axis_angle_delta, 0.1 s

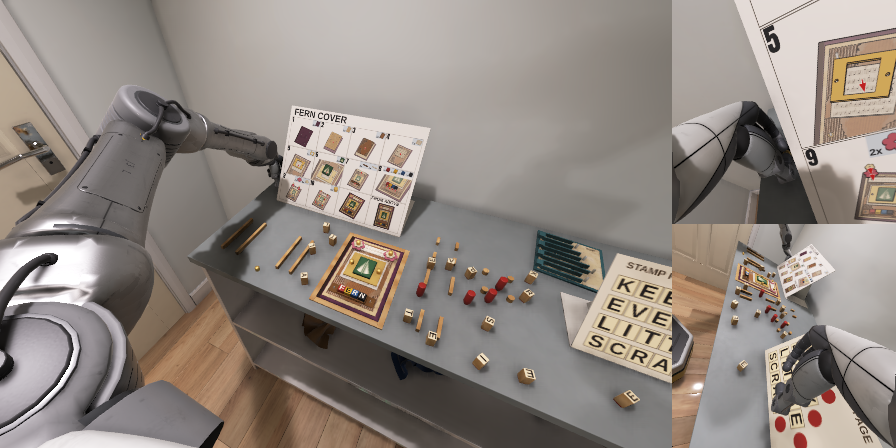R 499 -418 153, 0 0 -100, 50 87 0, 9, tips 17 33 122, 18 69 124, 7 47 80, -11 43 71. L 786 562 10, 6 -20 -98, -96 -27 -1, 0, tips 18 -41 123, 19 -62 124, 7 -47 75, -11 -44 67. Base. Head 26 41. Camera 131 36 540, 67 32 -66, 43 -90 0

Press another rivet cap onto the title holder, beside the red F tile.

right position: 0.0 0.0 0.0; gripper: 0.9; thumb: 0.0 0.0 0.0; index: 0.0 -0.1 0.0; middle: 0.0 0.0 0.0; ring: 0.0 0.1 -0.1
left position: 0.1 0.0 0.5; gripper: 0.0; thumb: 0.0 -0.3 -0.1; index: 0.0 0.3 -0.1; middle: 0.0 0.0 -0.2; ring: 0.0 -0.1 -0.2
base: 0.0 0.0 0.0
